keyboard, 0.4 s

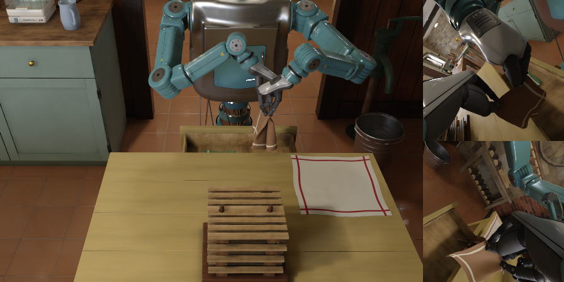R 187 814 1236, 0 94 -33, 100 0 -1, 0, tips 14 39 125, 16 52 126, 6 45 62. L 188 811 1166, 0 99 -12, 100 0 -1, 0, tips 16 -40 124, 16 -55 125, 7 -45 63. Base. Camera 1779, 0 62 78, 100 0 0

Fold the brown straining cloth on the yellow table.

R> a8 r8 s19 k5 L> a9 r17 s17 k2
